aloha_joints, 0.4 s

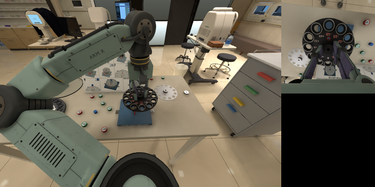R joints -65 109 53 121 -127 -109 -74, 541 -9 144, 0 -1 -100, -11 99 -1, 30. Torso joints 550. Base. Camera 238 -2 434, 72 -2 -69, -3 -100 0
[-1.138, 1.895, 0.928, 2.110, -2.216, -1.896, -1.299, 0.25, 0.550, 0.000, 0.000, 0.000]

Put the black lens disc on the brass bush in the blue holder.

[-1.233, 1.901, 0.959, 2.115, -2.197, -1.873, -1.127, 0.17, 0.549, 0.000, 0.000, 0.000]
